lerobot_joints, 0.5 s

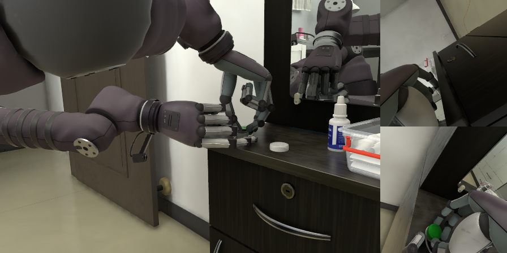R joints 59 61 80 99 -117 80 82, 694 -405 643, 4 -1 -100, 76 -65 4, 13, tips 18 30 139, 28 68 144, 6 48 137, -9 37 58, -24 36 52. L joints 3 105 72 76 -137 7 -54, 669 -406 633, 79 -60 -14, 61 79 2, 49, tips 15 5 139, 15 -84 140, 7 -34 76, -9 -33 67, -22 -32 60. Torso joints 181. Camera 92 -680 789, 81 54 -21, 55 -84 -4
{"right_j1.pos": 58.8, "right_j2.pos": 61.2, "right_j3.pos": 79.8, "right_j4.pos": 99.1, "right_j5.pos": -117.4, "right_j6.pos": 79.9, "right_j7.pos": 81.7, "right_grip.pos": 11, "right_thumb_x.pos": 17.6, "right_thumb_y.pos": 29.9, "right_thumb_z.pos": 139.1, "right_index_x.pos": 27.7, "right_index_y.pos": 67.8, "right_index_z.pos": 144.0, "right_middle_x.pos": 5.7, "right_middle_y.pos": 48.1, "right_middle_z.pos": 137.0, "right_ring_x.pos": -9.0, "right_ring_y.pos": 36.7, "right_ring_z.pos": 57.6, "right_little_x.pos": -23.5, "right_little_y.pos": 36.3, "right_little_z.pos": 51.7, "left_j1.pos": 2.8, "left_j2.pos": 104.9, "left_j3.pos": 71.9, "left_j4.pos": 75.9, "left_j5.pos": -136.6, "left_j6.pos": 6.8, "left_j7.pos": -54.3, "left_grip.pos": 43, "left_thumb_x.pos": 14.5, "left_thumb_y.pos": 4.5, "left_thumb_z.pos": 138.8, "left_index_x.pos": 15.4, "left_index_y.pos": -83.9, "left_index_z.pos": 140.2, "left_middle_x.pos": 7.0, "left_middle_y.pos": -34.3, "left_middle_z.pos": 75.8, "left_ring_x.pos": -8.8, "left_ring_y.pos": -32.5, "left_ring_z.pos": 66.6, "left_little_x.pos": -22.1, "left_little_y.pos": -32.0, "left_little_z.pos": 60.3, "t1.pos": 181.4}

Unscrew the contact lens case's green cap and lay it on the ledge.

{"right_j1.pos": 58.8, "right_j2.pos": 61.2, "right_j3.pos": 79.8, "right_j4.pos": 99.1, "right_j5.pos": -117.4, "right_j6.pos": 79.9, "right_j7.pos": 81.7, "right_grip.pos": 13, "right_thumb_x.pos": 17.6, "right_thumb_y.pos": 27.8, "right_thumb_z.pos": 139.1, "right_index_x.pos": 27.7, "right_index_y.pos": 69.9, "right_index_z.pos": 144.0, "right_middle_x.pos": 5.7, "right_middle_y.pos": 50.1, "right_middle_z.pos": 137.0, "right_ring_x.pos": -9.0, "right_ring_y.pos": 36.7, "right_ring_z.pos": 57.7, "right_little_x.pos": -23.5, "right_little_y.pos": 35.9, "right_little_z.pos": 51.2, "left_j1.pos": 2.8, "left_j2.pos": 104.9, "left_j3.pos": 71.9, "left_j4.pos": 75.9, "left_j5.pos": -136.6, "left_j6.pos": 6.8, "left_j7.pos": -54.3, "left_grip.pos": 40, "left_thumb_x.pos": 14.7, "left_thumb_y.pos": 1.3, "left_thumb_z.pos": 139.5, "left_index_x.pos": 14.8, "left_index_y.pos": -84.1, "left_index_z.pos": 140.3, "left_middle_x.pos": 6.5, "left_middle_y.pos": -34.9, "left_middle_z.pos": 79.3, "left_ring_x.pos": -8.8, "left_ring_y.pos": -32.0, "left_ring_z.pos": 69.3, "left_little_x.pos": -22.2, "left_little_y.pos": -32.0, "left_little_z.pos": 61.9, "t1.pos": 181.3}
